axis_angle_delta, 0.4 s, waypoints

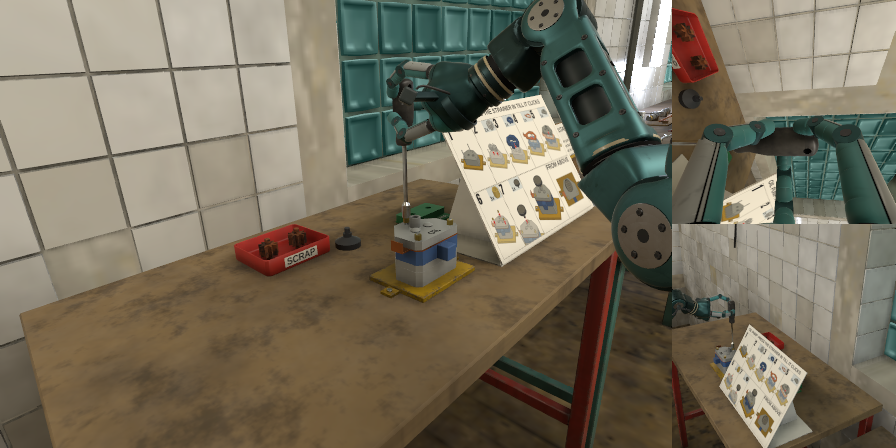R 585 -111 296, 99 -3 -11, 7 -57 82, 31, tips 0 -21 150, 18 11 150, -26 15 151. Base. Camera 84 351 346, 79 -51 -34, -56 -82 -8

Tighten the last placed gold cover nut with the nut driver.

position: -0.3 -0.3 -0.2; rotation: 0.00 -0.01 1.00 25.8; gripper: 1.6; thumb: -0.2 1.3 -0.6; index: -3.0 -0.3 -1.5; middle: 4.2 -1.8 -3.0
base: 0.0 0.0 0.0
